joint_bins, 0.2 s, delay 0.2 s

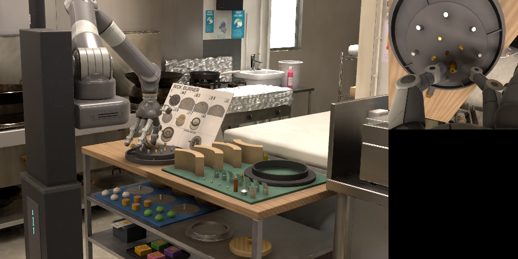R joints -76 56 -48 113 51 50 128, 450 298 74, 0 0 -100, -89 -45 0, 28, tips 0 -27 176, 30 125 157, 0 24 178, -30 123 159. Torso joints 888. Camera -743 -1751 632, 56 80 -21, 82 -57 1

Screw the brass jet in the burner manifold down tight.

139 120 143 125 107 118 71 47 128 128 128 128 128 128 128 128 128 128 128 128 128
